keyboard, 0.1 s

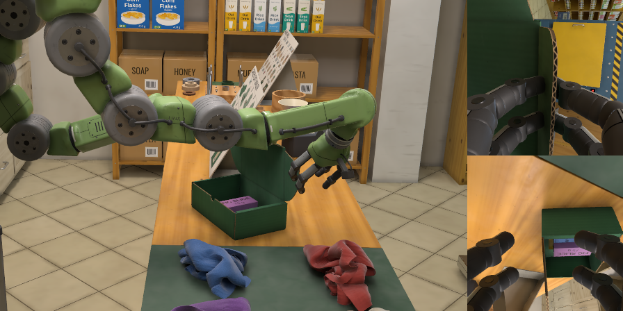R 202 582 1527, -27 84 47, -87 0 -49, 52, tips 19 -34 147, 18 34 146, -18 34 146, -18 -34 147. L 41 518 1723, 84 27 48, 23 -96 13, 0, tips 19 6 146, 18 -6 145, -18 -6 145, -18 6 146. Base. Camera 1592, 1 33 95, 100 -3 0

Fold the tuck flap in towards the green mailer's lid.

L> f3 s1 i2 l3
